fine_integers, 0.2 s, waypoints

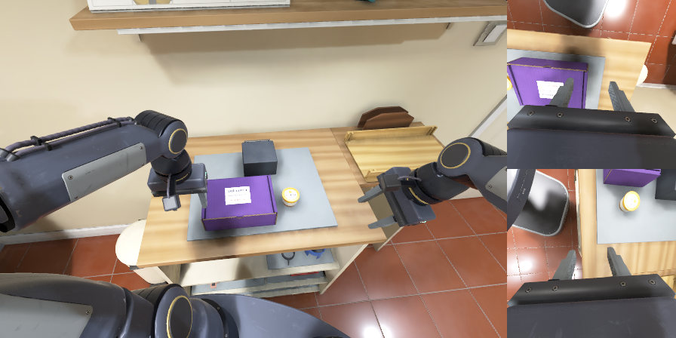R 383 -181 192, 9 34 -94, 89 39 23, 53. L 302 242 192, 3 1 -100, -34 94 0, 60. Base. Camera 47 19 662, 64 16 -75, 24 -97 0
38274,-18051,19202,-15988,-25273,-5234,5321,30180,24218,19153,-5355,30639,35,6029,0,0,0

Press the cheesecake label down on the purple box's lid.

done
